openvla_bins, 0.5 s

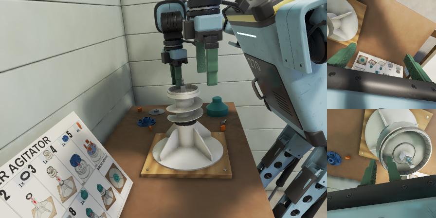R 49 -98 895, 10 93 35, 36 29 -88, 24. L 95 -81 545, 9 93 36, 3 36 -93, 110. Base. Camera 507, -9 -93 -36

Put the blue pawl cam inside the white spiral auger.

99 115 177 132 168 144 56 128 128 128 128 128 128 255 128 128 128
